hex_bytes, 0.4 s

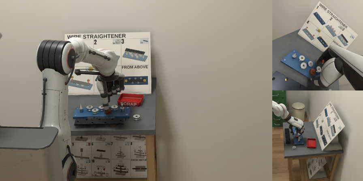R -168 929 1759, -1 100 1, 6 -1 100, 33, tips 22 29 176, 22 104 178, 9 62 105, -14 57 94, -30 55 85. Camera 994, -2 45 90, 100 4 0

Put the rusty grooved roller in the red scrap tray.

7F77FF92E800800800CFE7FF8428008057BD801800800800800800800800800800
